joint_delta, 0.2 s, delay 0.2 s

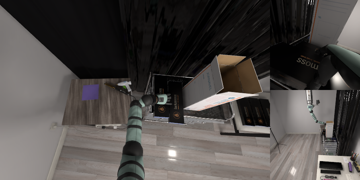R joints -2 19 62 59 -37 41, 540 -178 -10, 40 -8 -91, 4 -99 11, 96, tips 13 -15 121, 27 115 120, 5 107 125, -16 109 121, -44 122 85. Torso joints 498. Base. Camera 256 6 798, 36 4 -93, 11 -99 0

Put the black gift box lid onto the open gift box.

R500504472487512522500t499514504i501502499m500492501r501493502l499501499 B500500500
